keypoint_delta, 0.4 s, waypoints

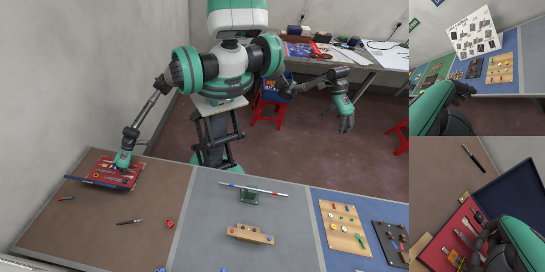R -406 866 520, -29 96 4, -13 0 -99, 0, tips 19 35 106, 20 54 108, 7 45 63, -10 43 56, -22 42 51. L 595 573 601, 0 100 -1, -40 1 92, 96, tips 15 12 123, 21 -106 124, 4 -106 125, -13 -107 122, -28 -104 102. Base. Camera 1659, 2 74 67, 100 -2 0

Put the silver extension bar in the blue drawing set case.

R500501500500500505499500494t500495500i498504500m500499500r500500500l500500500 L500500500 B500500500
